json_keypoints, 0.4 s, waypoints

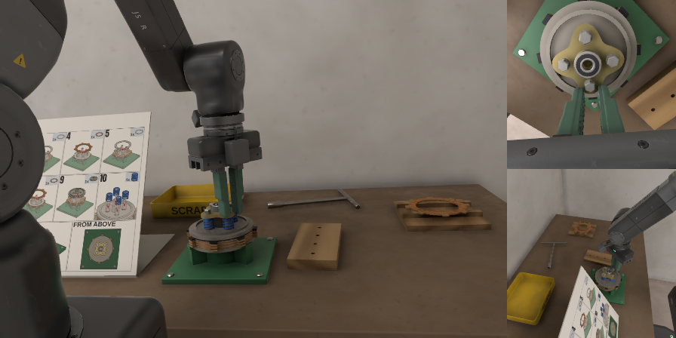R 414 -150 928, 0 0 -100, 71 -70 0, 14. Base. Camera -218 -307 1128, 96 17 -21, 16 -98 -8
{"arm": {"points": [414.4, -149.6, 1047.8, 401.7, -137.7, 927.8, 426.4, -161.8, 927.8]}, "base": [0.0, 0.0, 0.000]}

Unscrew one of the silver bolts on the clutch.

{"arm": {"points": [423.4, -139.0, 1047.4, 410.8, -127.3, 927.4, 435.4, -151.4, 927.4]}, "base": [0.2, -0.5, -0.001]}
